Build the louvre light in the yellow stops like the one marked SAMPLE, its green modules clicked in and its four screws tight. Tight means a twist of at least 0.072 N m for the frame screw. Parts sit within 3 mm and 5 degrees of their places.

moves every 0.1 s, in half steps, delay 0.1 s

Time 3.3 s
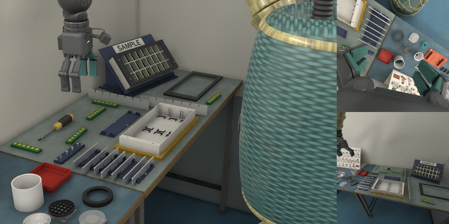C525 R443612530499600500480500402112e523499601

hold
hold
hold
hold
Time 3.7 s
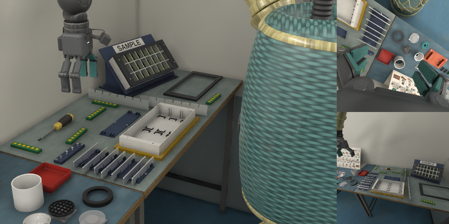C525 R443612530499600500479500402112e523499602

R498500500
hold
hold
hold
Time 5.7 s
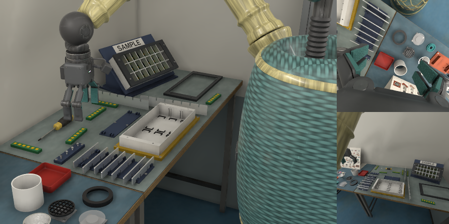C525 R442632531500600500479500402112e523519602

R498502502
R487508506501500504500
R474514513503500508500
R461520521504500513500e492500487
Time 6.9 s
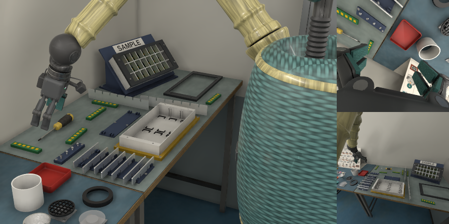C525 R407649555461592510491507401112e513521592

R421528571517472528500e473502458
R429524568515468524500e473502454
R440524565516462520500e472502452
R454524563516458516500e472504450
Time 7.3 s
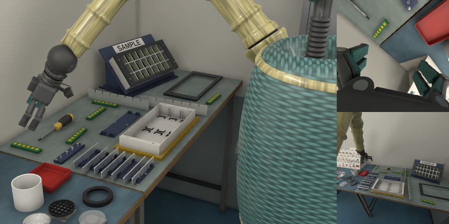C525 R390656571442581507517520404112e507523585

R467522558517456510500e472504448
R481522554516456504500e474508452
R495522554517454496500e476512467
R513526556515456490500e479514477
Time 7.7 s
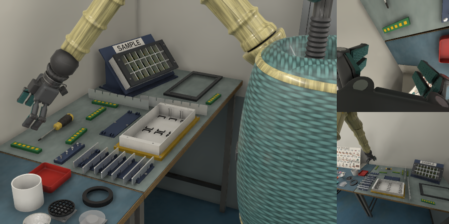C525 R387661582441581497545530416112e500525573

R527524558514458484500e479512471
R539522557515460480500e478512465
R549518557515462476500e479510459
R555512559516466472500e481512461
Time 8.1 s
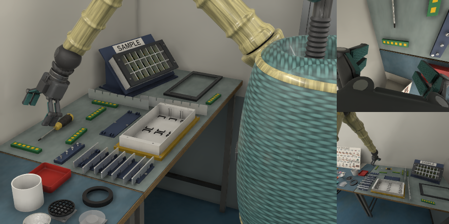C525 R395666595456589489573529438112e496527567

R559504562514472469500e483510462
R561500560514478469500e482510464
R560494556514480469500e484510466
R556490549512484471500
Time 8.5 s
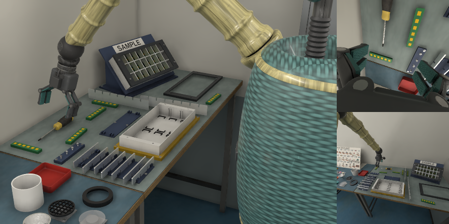C525 R410666610482598493590514458112e493529561

R549486544511488473500
R542486537509492477500
R533486528508494483500
R524490521505496489500
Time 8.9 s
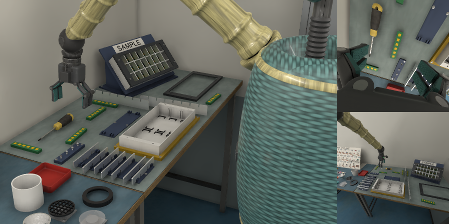C525 R418664617496600499593503464112e491530556

R513494512503498492500
R505498505
hold
hold
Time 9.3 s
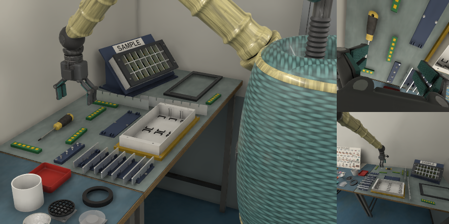C525 R420663619500600500593500464112e490531555

hold
R497518496500498500460
R493540491500498500460
R491562489500498500460
R491570489500496500460e471538508
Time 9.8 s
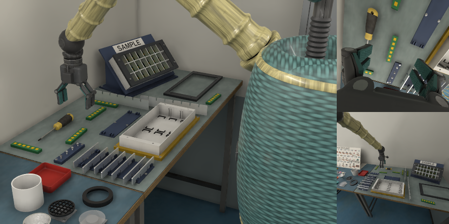C525 R419671617500600500594500466068e487535557

R495562491500498500474
R497542496
R500520498
hold
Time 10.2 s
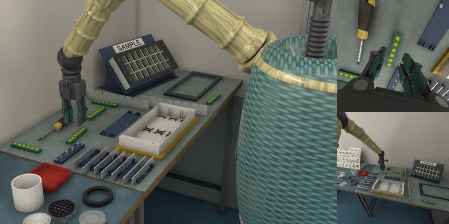C525 R418681616500600500594500467042e483540558

hold
hold
R500514500
R502530500
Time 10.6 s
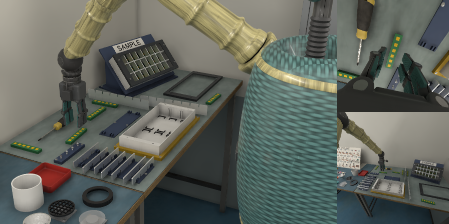C525 R418681616500600500594500467042e483541559

R502542498
R500546498502498500500
R500540498e486526502
R500528498e488520502
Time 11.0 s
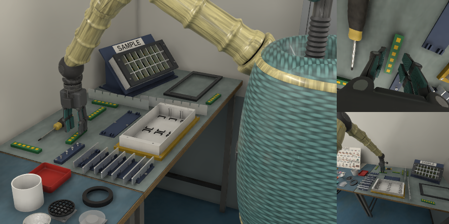C525 R418691616500600500594500467042e480546561

R500514500e494510503
Re498502502
hold
R500498498500500500473
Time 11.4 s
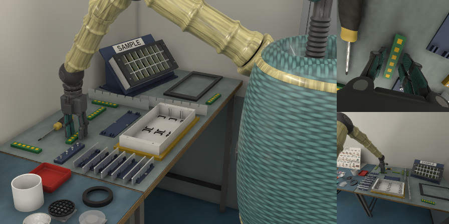C525 R418694616500600500595500467042e479548561

hold
hold
hold
hold
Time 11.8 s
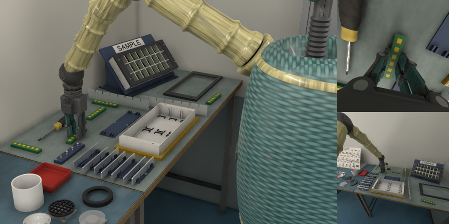C525 R418694616500600500595500467023e479548561

hold
R500478500
R502454500
R512428498e529454481
R529420496500502502500e537442474
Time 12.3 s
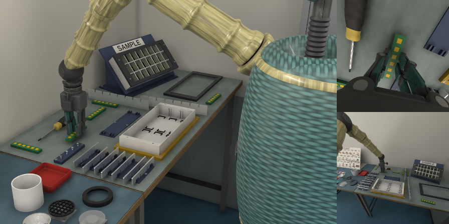C525 R419685616500600501595500467023e483541559

R565440492502504502500
R602472490504504502500
R616492490504504502500
R618498490504502502500e552446506
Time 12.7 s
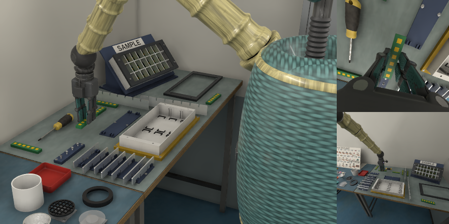C525 R436676615497600503594504465023e495526557

R618500488504502502500e551450508
R619500487504504502500e553452515
R618500488504504500500
R618500490504504500500
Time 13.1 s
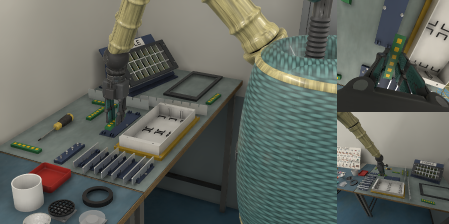C525 R462676612494600506593508463023e507515561

R608500489504504502500
R596502490
R571506493502502500500
R545508496
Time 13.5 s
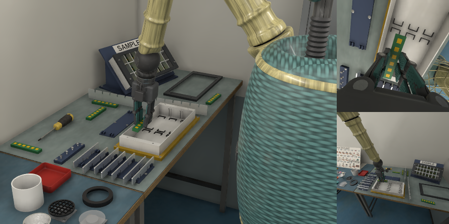C525 R485677610492599508591510461023e519508571

R520504498
hold
hold
hold
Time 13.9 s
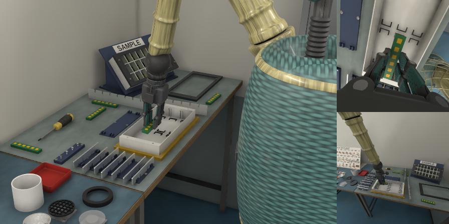C525 R489678610493599509591510461023e520508572

R500518500500502500500
R500536502
R498548504502502500500
R498550504
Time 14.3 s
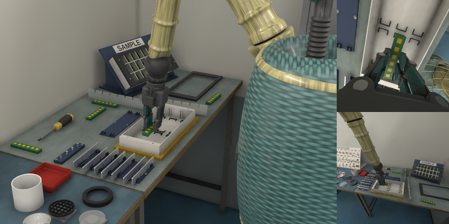C525 R489683611493599509591510460023e516512577

R500540502
R500526502
R498514498
R497504494
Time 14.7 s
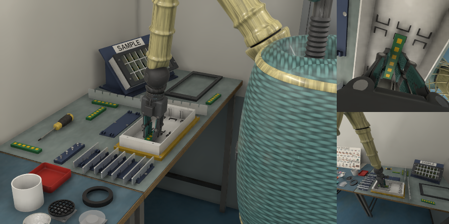C525 R488691611493599509591511459023e513517584

R499502496496500501500
R502506500491500505500
R504506500
R506502499496500500500
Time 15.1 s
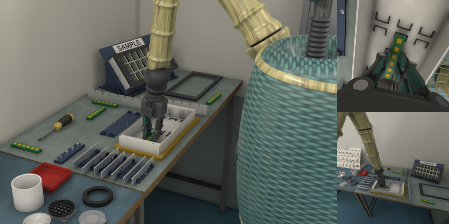C525 R488692611491599505590510459023e516518590

R500502498495500489500e470508462
R498506500492500481500
R498514500
R500520500499500496500
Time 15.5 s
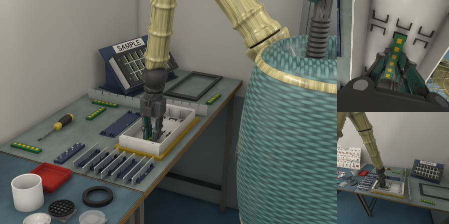C525 R488693611500600501591501459023e509520582

R502520500
hold
hold
R502512500
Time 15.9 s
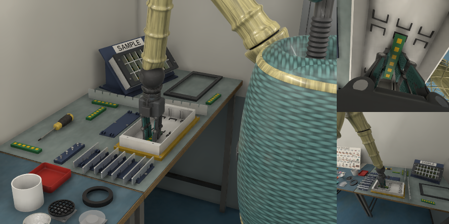C525 R488693611500600501591501459023e508520582

R502504500498500500510
R502502500500500500507
hold
hold
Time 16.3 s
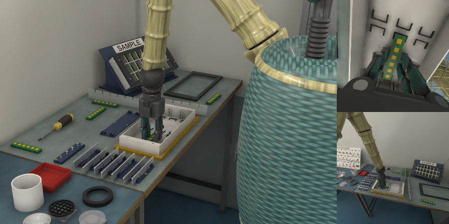C525 R488693611500600501591501459030e508520582

R500492498
R500466500e510478467
R496438503
R473426521500500500500
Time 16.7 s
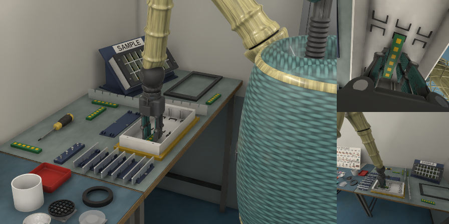C525 R488688611500600501591501459030e511515575

R448434548
R425464571
R411490584498500500512e457538509
R407502587e449550522
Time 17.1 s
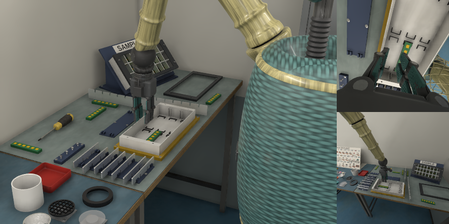C525 R475677623500600501591500459031e508517571

R407502587
R409500587
R407500587e457558537
R407502587e457562537
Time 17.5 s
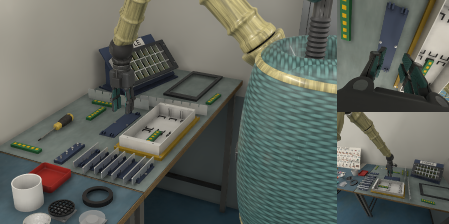C525 R455676642500600500591499458042e498529579

R407502585e461566541
R415506580e464566544
R424512573e468566544
R445522550e475554535
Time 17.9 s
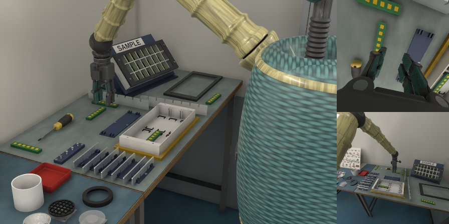C525 R435677660501600500591499459042e489544588

R471528527e485540524
R489518509
hold
hold
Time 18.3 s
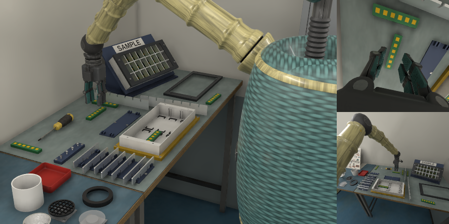C525 R429682666500600500591500459042e487550591

R502500498500498500500
hold
R500500500
R500502500
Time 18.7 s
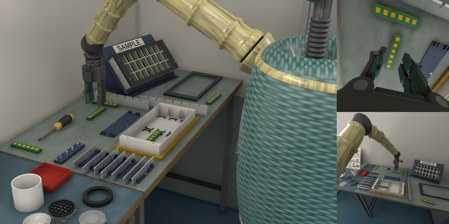C525 R429682666500600500591500459042e487549591

R500524498500502500500
R500546498
R500554500
R500546500e487528506
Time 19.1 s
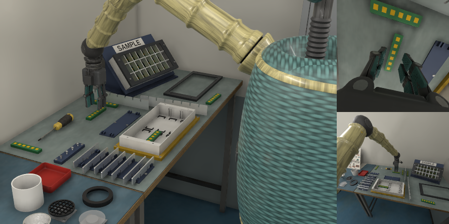C525 R429689666500600500591500459042e486554594

R500524498
R498504498
R500498498
R500500498500500500473
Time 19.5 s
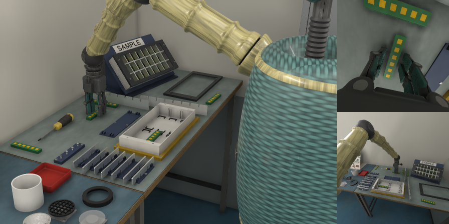C525 R429693666500600500591500459042e484557594

hold
hold
hold
hold
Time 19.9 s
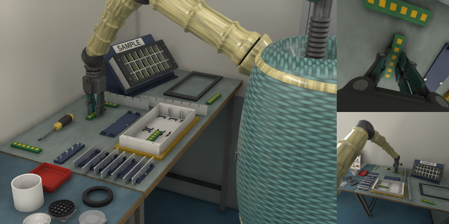C525 R429694666500600500591500459023e484557594

hold
R500474500
R504448499
R521428491502500502500
R544422483e534426472
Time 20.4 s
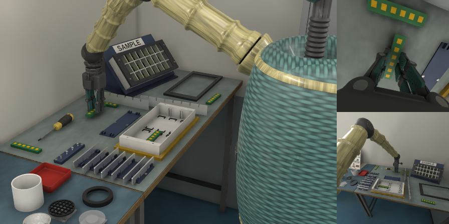C525 R430686666500600500591500459023e488549592

R578444473502500502500e540422471
R605478463504500502500
R618496458504500500500
R620498458504500500500e557436493
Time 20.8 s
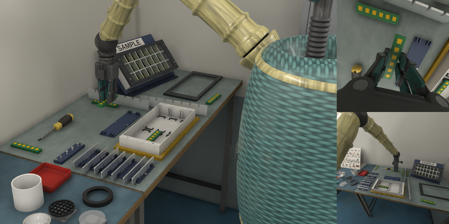C525 R452677658497600503591504459023e499532588

R620500458504500502500e561440497
R620500458504498502500e564444504
R620498458504498500500
R620500458504500500500
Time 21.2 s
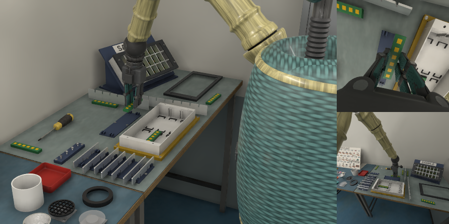C525 R475677650494600506591508460023e514519589

R612500461502500502500
R599502464502500502500
R576504473502500500500
R549506482e521490509
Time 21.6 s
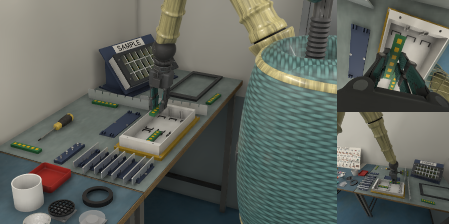C525 R499677642492599509591511460023e530511594

R523506491e502498502
hold
R500500500
hold
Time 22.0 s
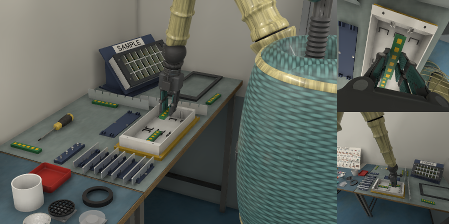C525 R503678641493599509591510460023e530510595

R500500500
R500516502502500500500
R500532504
R497544506
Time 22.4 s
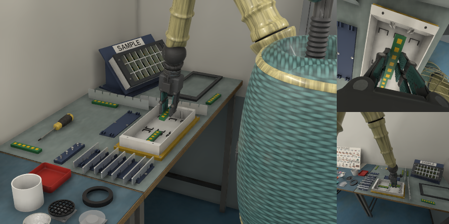C525 R503682641493599510591510460023e529513598

R497548506
R498538504502502500500
R498526502
R499512496
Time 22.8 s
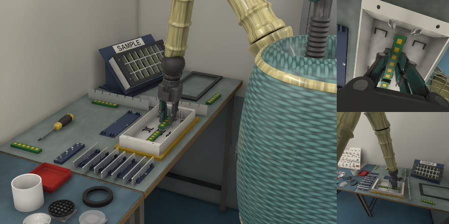C525 R502691643493599510591511459023e526519605

R499502492500500502500
R499502496496500503500
R500504500491500505500
R504504500492500503500
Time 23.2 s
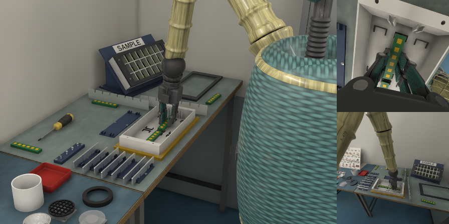C525 R502692642491599507590511459023e529519609

R506504501496500500500
R502504500495500489500
R498506500492498481500e424518448
R496516500
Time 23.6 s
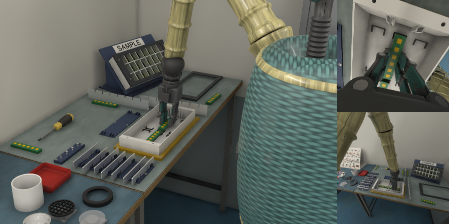C525 R502692642498600501591502459023e522521605

R500522500500500496500
R504518500
hold
R502518500
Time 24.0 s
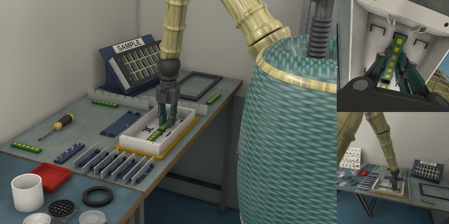C525 R502693642499600501591501459023e520522604

hold
R502516500
R502508500
R502502500500500498510
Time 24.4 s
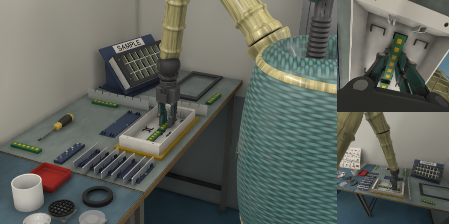C525 R502693642499600501591501459023e520522604

R502500500500500498507
hold
hold
hold
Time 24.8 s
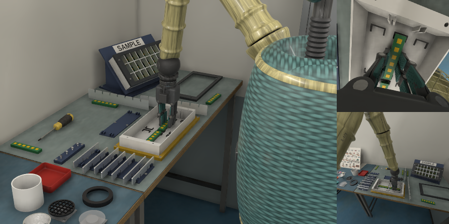C525 R502693642500600501591501459030e520522604

hold
R500494500500500500500
R500466500
R502438500500504500500e514460451
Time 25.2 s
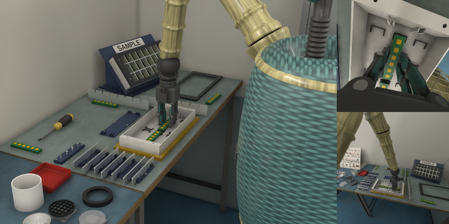C525 R503688643500600501591501459030e521520602

R511426511500522500500e511458441
R521434525500542500500e506470448
R529462540500556500500
R535490547500566500512
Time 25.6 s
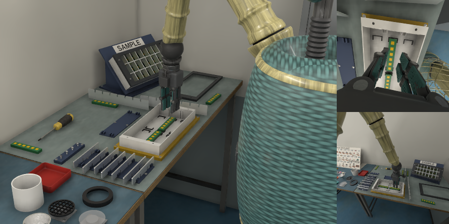C525 R508677649500600501572501430030e523514592

R534500549500570498500e472520501
R537500547500572498500e466524500
R537500545500570500500e467526504
R537500547500570500500
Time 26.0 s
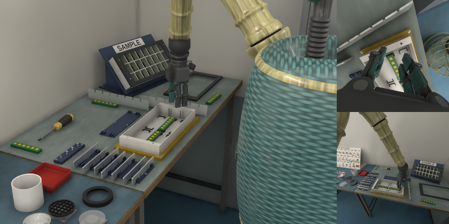C525 R515677658500600500531500405042e517518593

R538500549500570500500
R537500547500570500500e467532510
R537500545500570498500
R537500545500570498500
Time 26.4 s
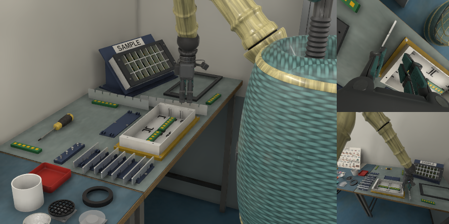C525 R524677670501600499470500404042e510525595

R537500547502570500500e470538516
R538500547502570500500
R537500545500570498500
R537500545500570498500e473546521
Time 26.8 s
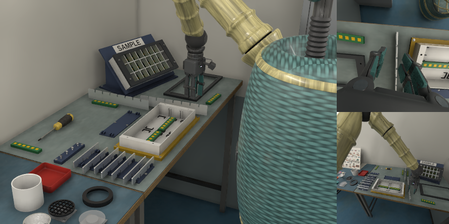C525 R532677681501600499425500434042e503534599

R538500547502570500500e477546523
R539500545502570500500e480544528
R537498545502570500500e484544530
R533498542500566500500e486542529
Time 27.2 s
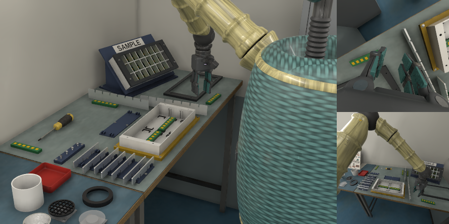C525 R540677691500600500402500482042e499544605

R521500525500540500500e492528517
R509500507e498508504
R500498498502502500500e498500498
Re498498498
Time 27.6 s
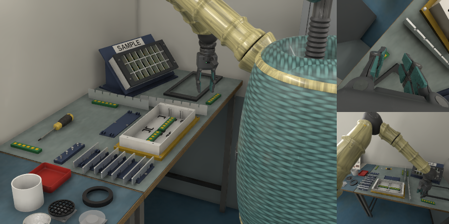C525 R542677694500600500400500494042e498548608

hold
hold
R502500500
R504500500500506500500e494512501
